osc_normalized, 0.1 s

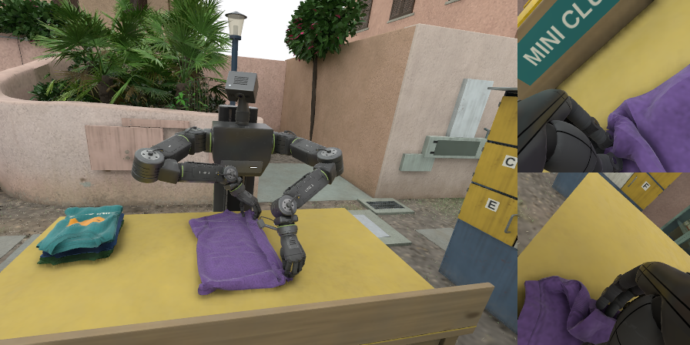R 292 28 812, 0 1 -100, 26 97 1, 36, tips 13 15 104, 18 64 105, 4 63 105, -10 64 102, -23 65 92. L 633 87 794, 2 0 -100, -99 -12 -2, 0, tips 13 -29 105, 17 -43 106, 4 -42 106, -11 -38 102, -23 -40 92. Base. Camera 1220 -166 1329, -92 22 -32, 21 98 7

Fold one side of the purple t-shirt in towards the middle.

[0.000, 0.000, 0.000, 0.000, 0.000, 0.000, 0.12, 0.000, 0.000, 0.000, 0.000, 0.000, 0.000, 0.000, 0.000, 0.000, 0.000, 0.000, 0.000, 0.000, 0.000, 0.000, -0.001, 0.000, 0.003, 0.000, 0.000, 0.000, 1.00, 0.000, 0.000, 0.000, 0.000, 0.000, 0.000, 0.000, 0.000, 0.000, 0.000, 0.000, 0.000, 0.000, 0.000, 0.000, 0.000, 0.000, 0.000]
